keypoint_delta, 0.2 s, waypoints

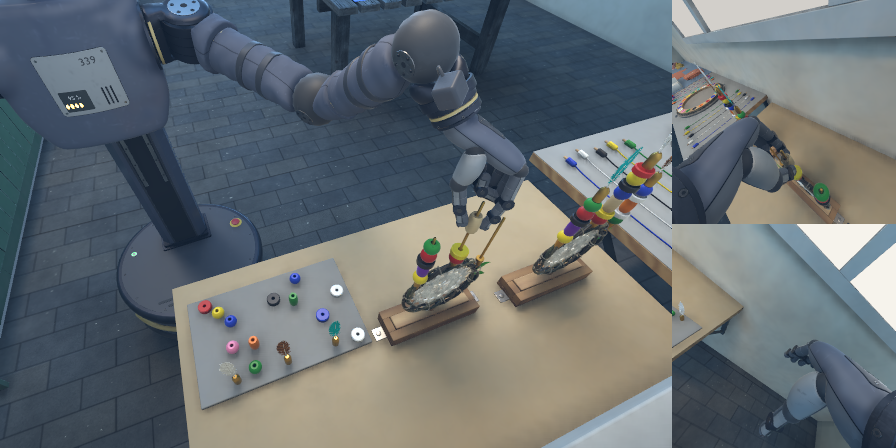R -514 327 170, 0 100 0, 41 0 -91, 96, tips 15 -12 123, 21 106 124, 4 106 125, -13 107 122, -28 104 102. L 192 350 298, -5 94 -34, -99 0 15, 6, tips 15 -31 124, 16 -59 126, 7 -45 63, -10 -42 56, -22 -42 51. Base. Camera 1362, 1 77 64, 100 -2 0

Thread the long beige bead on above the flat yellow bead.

R500500500t500500500 L500530499506501501494501502t501492498i501506498m500500500r500499500l500500500 B500500500
